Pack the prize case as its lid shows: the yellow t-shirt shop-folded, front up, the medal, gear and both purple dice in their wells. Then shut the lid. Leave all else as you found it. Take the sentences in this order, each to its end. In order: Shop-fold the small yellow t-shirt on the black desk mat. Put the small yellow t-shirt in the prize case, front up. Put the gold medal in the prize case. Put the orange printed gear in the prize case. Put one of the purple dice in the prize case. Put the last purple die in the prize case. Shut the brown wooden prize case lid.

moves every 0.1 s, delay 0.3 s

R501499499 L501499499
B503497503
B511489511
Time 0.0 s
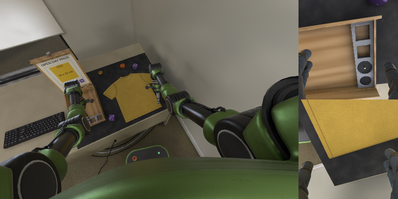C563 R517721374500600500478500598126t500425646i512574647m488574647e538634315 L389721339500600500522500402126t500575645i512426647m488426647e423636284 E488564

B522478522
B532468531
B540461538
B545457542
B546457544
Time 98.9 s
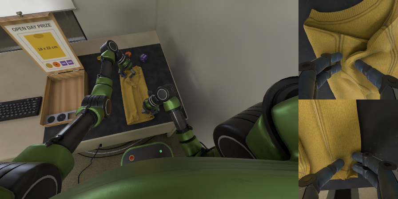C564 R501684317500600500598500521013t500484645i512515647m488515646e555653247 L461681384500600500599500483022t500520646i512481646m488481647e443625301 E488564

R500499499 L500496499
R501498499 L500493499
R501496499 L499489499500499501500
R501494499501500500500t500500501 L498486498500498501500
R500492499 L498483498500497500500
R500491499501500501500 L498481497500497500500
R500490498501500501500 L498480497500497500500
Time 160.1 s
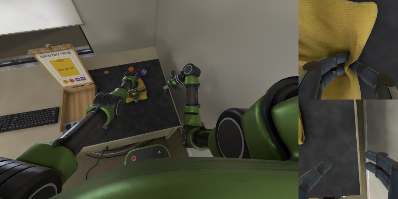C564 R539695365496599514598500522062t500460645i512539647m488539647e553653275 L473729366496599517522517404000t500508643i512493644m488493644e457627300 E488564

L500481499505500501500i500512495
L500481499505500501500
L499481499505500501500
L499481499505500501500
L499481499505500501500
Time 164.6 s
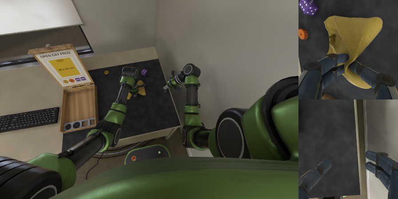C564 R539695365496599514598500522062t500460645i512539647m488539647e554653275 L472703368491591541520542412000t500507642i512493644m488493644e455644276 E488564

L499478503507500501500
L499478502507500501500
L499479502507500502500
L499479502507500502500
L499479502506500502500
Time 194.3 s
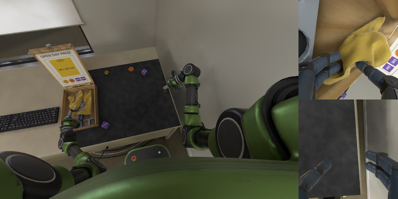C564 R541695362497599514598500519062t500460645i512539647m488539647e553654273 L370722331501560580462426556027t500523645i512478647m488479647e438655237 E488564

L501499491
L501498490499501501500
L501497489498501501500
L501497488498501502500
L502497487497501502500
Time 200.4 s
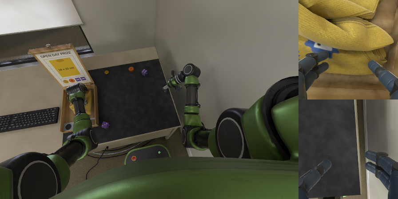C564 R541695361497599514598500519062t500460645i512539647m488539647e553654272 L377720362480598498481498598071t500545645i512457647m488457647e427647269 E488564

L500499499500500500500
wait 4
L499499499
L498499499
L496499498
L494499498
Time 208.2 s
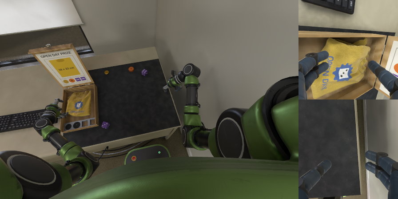C564 R541695362497599514598500519062t500460645i512539647m488539647e553654272 L350708338488585552485447583071t500545645i512457647m488457647e429654244 E488564

L497514511
L499515508
L500513505
L500511503
hold
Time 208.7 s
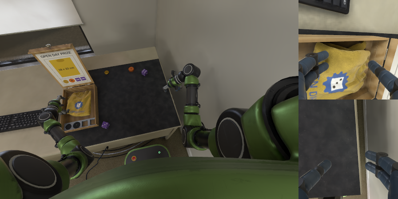C564 R541695362497599514598500519062t500460645i512539647m488539647e553654272 L348714345486587548486451586071t500545645i512457647m488457647e422651250 E488564

hold
hold
hold
hold
hold
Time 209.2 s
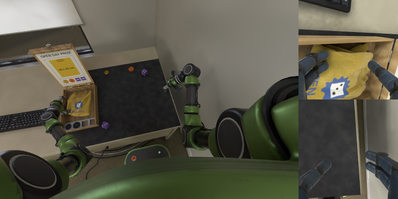C564 R541695362497599514598500519062t500460645i512539647m488539647e553654272 L348717346486587548486451586071t500545645i512457647m488457647e421651252 E488564

L501501499
L501502499
L501503499
L500503499
L500504500
L500504500
L501504499
L501503499
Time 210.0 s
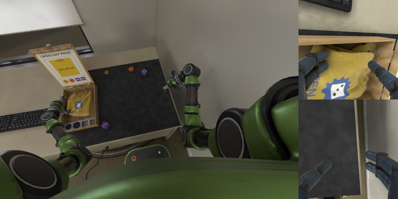C564 R541695362497599514598500519062t500460645i512539647m488539647e553654272 L348718346486587548486451586071t500545645i512457647m488457647e421651252 E488564

L501503499
L500504499
L500504499
L500504499501500500500
L501504499
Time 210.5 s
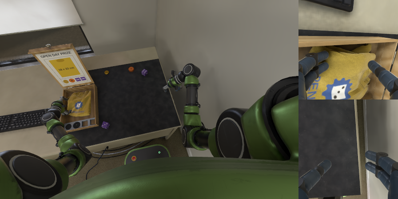C564 R541695362497599514598500519062t500460645i512539647m488539647e553654272 L348720346486587548486451586071t500545645i512457647m488457647e420651252 E488564

L501504499
L501504500
L501504499m500499500
L501504500
L501504499
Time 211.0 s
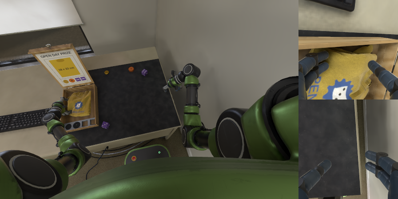C564 R541695362497599514598500519062t500460645i512539647m488539647e553654272 L347721346486586548486450585071t500545645i512457647m488457647e420650253 E488564

L501505500i500499500
L500499499m500498500
hold
Lm500497500
Li500498500m500497500
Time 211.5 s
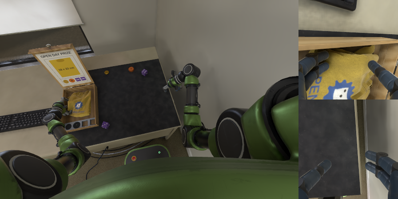C564 R541695362497599514598500519062t500460645i512539647m488539647e553654272 L347723346486587548486450585071t500545645i512457647m488458646e419650253 E488564

Lm500497500
Lm500497501
Lm500497501
L501500499m500497501
hold
L502500498
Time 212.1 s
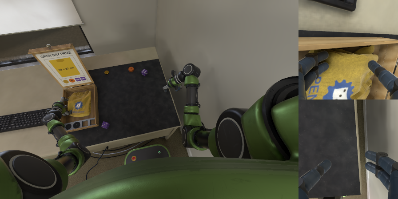C564 R541695362497599514598500519062t500460645i512539647m488539647e553654272 L347722346486587548486450585071t500545645i512456647m488457647e419650253 E488564

L502500496m500496500
L503500495
L503500493
L504500493500501501500
L504500492
L504500492i500498500
L504500492
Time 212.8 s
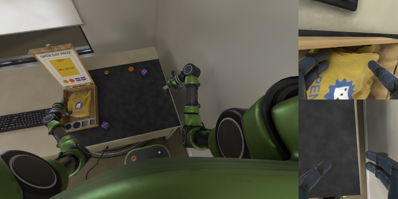C564 R541695362497599514598500519062t500460645i512539647m488539647e553654272 L348722345486586548486450585071t500545645i512456647m488456647e421651252 E488564

L504501492
L504501492m500496499
L504501492
L503500492i500499500
L503500493m500495500
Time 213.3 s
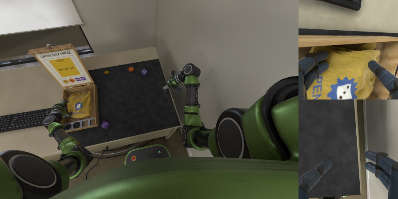C564 R541695362497599514598500519062t500460645i512539647m488539647e553654272 L349722342486586548487450586072t500545645i512456646m488457647e423652250 E488564

L503500494
L502500495
L502500496
hold
hold
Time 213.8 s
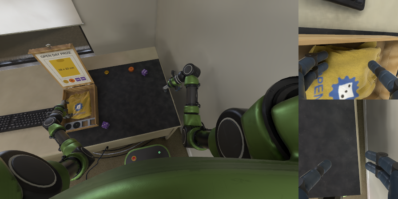C564 R541695362497599514598500519062t500460645i512539647m488539647e553654272 L350722340486586548487450586072t500545645i512456646m488456646e424652249 E488564

Li500500501
Lm500496501
hold
Lt500499500
L500499499
L500497499i500500499
L500495499m500496500
L501493499
L501490499m500497500
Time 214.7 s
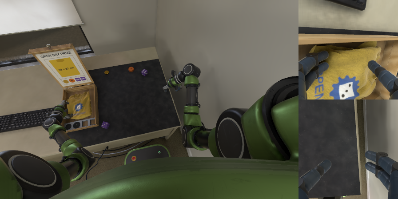C564 R541695362497599514598500519062t500460645i512539647m488539647e553654272 L350722339486587548487450586071t500545645i512456647m488456647e424652248 E488564

L501488499501499500500t500499500i500501500m500501500
L501486500t500496500i500503500m500503500
L501486500m500503500
L502485500i500504500m500505500
L503485500t500495500i500505500m500505500
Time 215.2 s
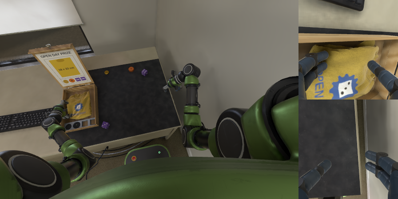C564 R541695362497599514598500519062t500460645i512539647m488539647e553654272 L350719339486586548486450585071t500544645i512456646m488454647e426653247 E488564

L504485502499500499500i500505500m500505500
L507485505498500498500t500495500i500505500m500505500
L511486509498500497500t500495500i500505500m500505500
L515486513498500497500t500495500i500505500m500505500
L518488516498500497500t500495500i500505500m500505500
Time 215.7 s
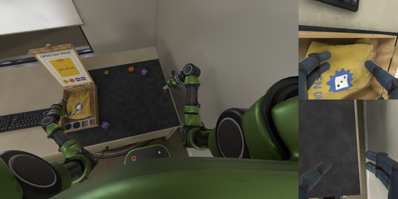C564 R541695362497599514598500519062t500460645i512539647m488539647e553654272 L351714340486586548486450585059t500538645i512462646m488461647e427653246 E488564

L520488519498500498500t500495500i500505500m500505500
L521490521498500498500t500495500i500505500m500505500
L521491522498500497500t500495500i500505500m500509500
L520494522497500497500t500495500i500505500m500506500
L519497522t500495500i500505500m500506499
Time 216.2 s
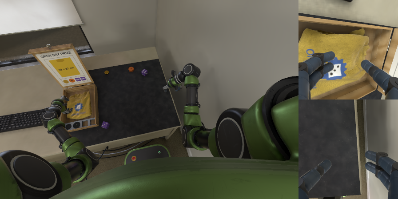C564 R541695362497599514598500519062t500460645i512539647m488539647e553654272 L357710345489588546484453587045t500531645i512469647m488467647e429653247 E488564

L517499522498500499500t500495500i500505500m500506500
L517502523498500499500t500495500i500505500m500506500
L517504524498500499500t500495500i500505500m500505500
L516505525497500500500t500495500i500505500m500505500
L515506525t500495500i500505500m500505500
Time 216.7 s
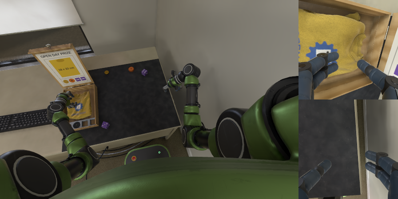C564 R541695362497599514598500519062t500460645i512539647m488539647e553654272 L364708353491590543483456588032t500524645i512475647m488475647e429653250 E488564

L515508524498500500500i500505500m500505500
L513509523498500499500i500502499m500502499
L512508521t500493497i500506498m500506498
L510508519498500499500t500498499i500501499m500502499
L509507516t500495498i500504499m500505499
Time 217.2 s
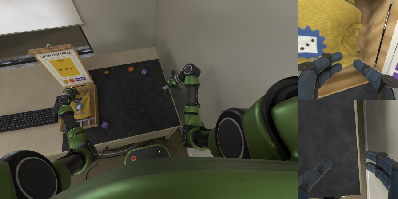C564 R541695362497599514598500519062t500460645i512539647m488539647e553654272 L371711363492592540482460590016t500517645i512483647m488483647e427651256 E488564

L507506513499500500500t500493498i500505499m500506499
L506505510t500494498
Lt500505502i500498501m500496501
Li500496502m500494502
hold
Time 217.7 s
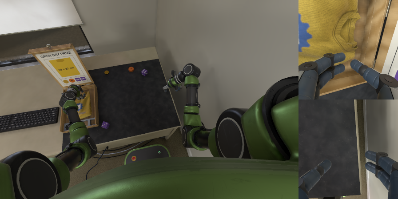C564 R541695362497599514598500519062t500460645i512539647m488539647e553654272 L374714370493592537482462591003t500510643i512488645m488490645e426649261 E488564

hold
hold
L501502500
L500504500
L500506500
L500506500
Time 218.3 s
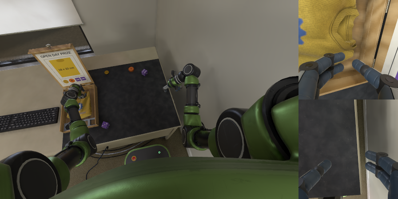C564 R541695362497599514598500519062t500460645i512539647m488539647e553654272 L375715371493592537482462591013t500516645i512486646m488485647e426649262 E488564

L500507500
L500507500
L500507500
L500507500
L500507500
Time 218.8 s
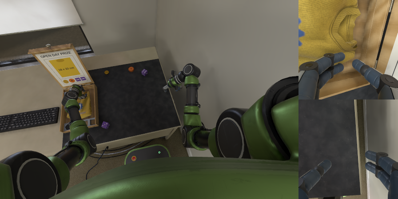C564 R541695362497599514598500519062t500460645i512539647m488539647e553654272 L375717371493592537482462591013t500516645i512485646m488485647e425649263 E488564

L500507500499500500500
L500508500
L500507500
L500507500
L500507500
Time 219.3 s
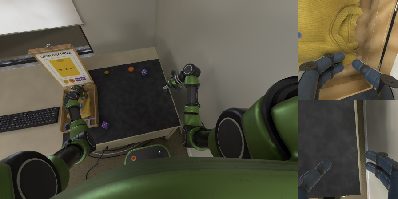C564 R541695362497599514598500519062t500460645i512539647m488539647e553654272 L375721372493593537482462591013t500516645i512485646m488485647e424648265 E488564

L500507500
L500507500
L500507500
L500507499
L500507500
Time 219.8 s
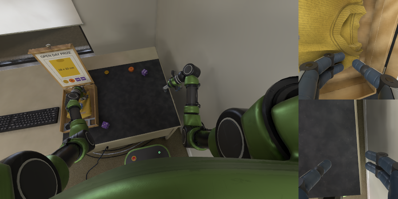C564 R541695362497599514598500519062t500460645i512539647m488539647e553654272 L374723372493593536482463591013t500516645i512485646m488485647e423647266 E488564

L500507499
L500505500
hold
L500499499
L501498499
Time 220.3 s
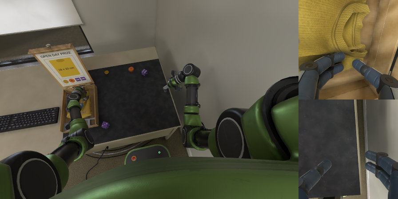C564 R541695362497599514598500519062t500460645i512539647m488539647e553654272 L374726372493593537482463591013t500516645i512486646m488485647e422646268 E488564

Li500498501
hold
Lm500498501
hold
hold
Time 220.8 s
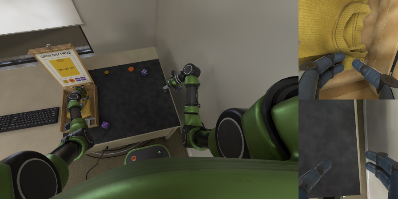C564 R541695362497599514598500519062t500460645i512539647m488539647e553654272 L374726372493593536482463591013t500516645i512486646m488486646e422646268 E488564

hold
L502500500i500498501
L503500501
L504500502
L505499503
L506499503
L506499504i500498500
L506499504m500498500
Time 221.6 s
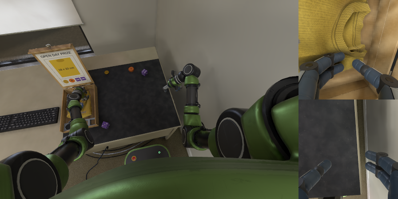C564 R541695362497599514598500519062t500460645i512539647m488539647e553654272 L375726373493593536482463591013t500516645i512485647m488485647e423646268 E488564

L506499504
L506499503
L506499503
L506499503m500499501
L506500504
